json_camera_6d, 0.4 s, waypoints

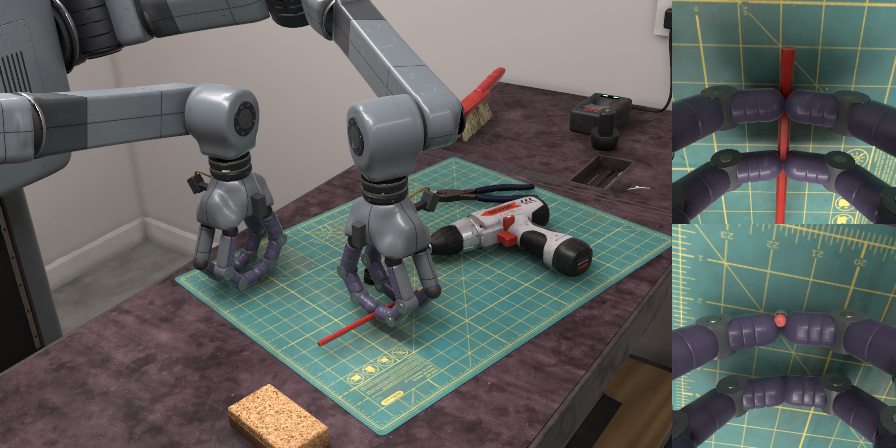R -139 83 1236, 5 88 47, 62 -40 68, 1, tips 22 -11 157, 22 9 157, -22 6 155, -22 -7 155. L 73 120 1112, 6 88 47, 64 33 -70, 0, tips 22 9 155, 22 -9 156, -22 -10 156, -22 9 156. Camera 654, -6 -88 -47
{"right": {"position": [-0.139, 0.083, 1.236], "rotation": [-0.784, -0.258, 0.565, 0.619, -0.402, 0.675], "gripper": 0.001, "thumb": [0.022, -0.011, 0.157], "index": [0.022, 0.009, 0.157], "middle": [-0.022, 0.006, 0.155], "ring": [-0.022, -0.007, 0.155]}, "left": {"position": [0.073, 0.120, 1.112], "rotation": [0.769, -0.343, 0.539, 0.635, 0.326, -0.700], "gripper": 0.000, "thumb": [0.022, 0.009, 0.155], "index": [0.022, -0.009, 0.156], "middle": [-0.022, -0.010, 0.156], "ring": [-0.022, 0.009, 0.156]}}

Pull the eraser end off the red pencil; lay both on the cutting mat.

{"right": {"position": [-0.139, 0.084, 1.236], "rotation": [-0.784, -0.257, 0.565, 0.619, -0.401, 0.675], "gripper": 0.008, "thumb": [0.022, -0.016, 0.157], "index": [0.022, 0.013, 0.157], "middle": [-0.022, 0.008, 0.155], "ring": [-0.022, -0.011, 0.154]}, "left": {"position": [0.073, 0.120, 1.112], "rotation": [0.765, -0.346, 0.544, 0.641, 0.322, -0.697], "gripper": 0.000, "thumb": [0.022, -0.003, 0.148], "index": [0.022, 0.012, 0.140], "middle": [-0.022, 0.014, 0.137], "ring": [-0.023, -0.012, 0.142]}}
